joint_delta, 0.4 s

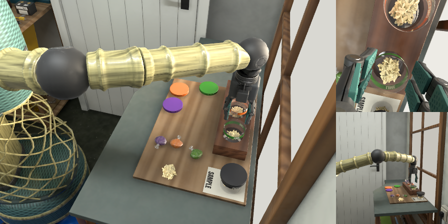R joints 113 35 55 61 117 80 -49, 953 -380 944, 1 0 -100, 92 -39 1, 54. Torso joints 532. Camera 656 -1022 1631, 7 70 -71, 99 -10 1

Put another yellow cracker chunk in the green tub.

R516547488527489499512500
